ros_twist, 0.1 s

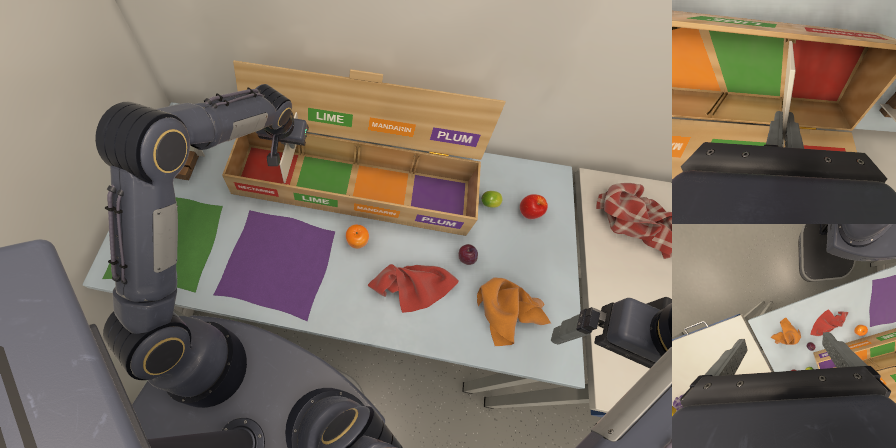R 305 -418 472, 0 0 -100, 0 100 0, 110. L 603 242 164, 31 8 -95, -26 97 0, 3. Base. Camera 92 -141 1003, 39 19 -90, 44 -90 0

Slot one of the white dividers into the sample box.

right_twist: {linear: {x: 0.000, y: 0.000, z: 0.000}, angular: {x: 0.00, y: 0.00, z: 0.00}}
right_gripper: {position: 0.110}
left_twist: {linear: {x: -0.003, y: 0.000, z: -0.016}, angular: {x: 0.00, y: 0.00, z: 0.00}}
left_gripper: {position: 0.000}
cmd_vel: {linear: {x: 0.000, y: 0.000}, angular: {z: 0.00}}
